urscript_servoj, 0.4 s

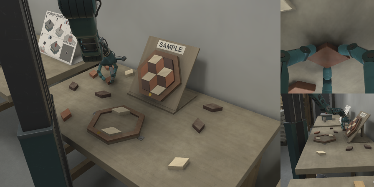R joints -80 36 48 -31 -56 -128, 217 523 24, 0 0 -100, -78 -63 0, 48, tips 0 -32 152, 27 16 152, -29 17 152. Torso joints 787. Base. Camera 39 -878 747, 21 83 -51, 96 -27 -4
servoj([-1.4033, 0.6265, 0.8453, -0.5414, -0.9811, -2.2262])
rq_move(172)
set_thumb([0.000, -0.032, 0.152])
set_index([0.027, 0.016, 0.152])
set_middle([-0.029, 0.017, 0.152])
set_torso([0.787])
set_base([0.000, 0.000, 0.0000])

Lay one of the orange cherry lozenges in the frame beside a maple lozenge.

servoj([-1.4066, 0.5473, 1.1378, -0.4910, -1.1848, -2.3182])
rq_move(199)
set_thumb([0.000, -0.025, 0.149])
set_index([0.017, 0.010, 0.148])
set_middle([-0.017, 0.010, 0.148])
